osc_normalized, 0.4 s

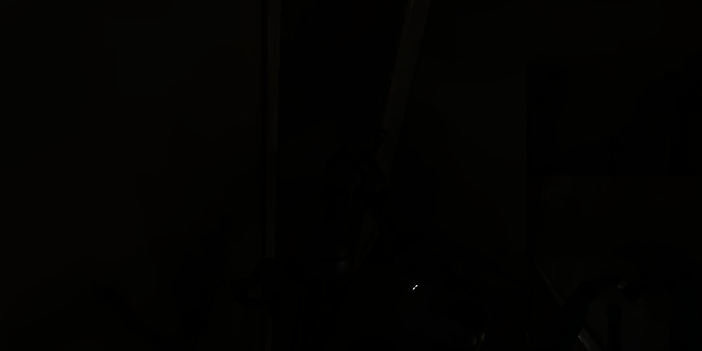R 432 -10 1220, 64 34 -69, 77 -29 57, 11, tips 0 2 145, 17 10 108, -16 9 108. L 448 192 1453, 89 -46 -7, -42 -86 30, 142, tips 0 82 147, 71 -41 147, -71 -41 147. Camera 72 483 2131, 39 -63 -68, -85 -53 0

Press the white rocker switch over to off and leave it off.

[-0.238, -0.091, 0.104, 0.001, 0.081, 0.000, 0.86, 0.000, 0.000, 0.000, 0.000, 0.000, 0.000, 0.000, 0.000, 0.000, -0.010, -0.002, 0.002, 0.000, 0.000, 0.000, -1.00, 0.000, 0.000, 0.000, 0.000, 0.000, 0.000, 0.000, 0.000, 0.000]
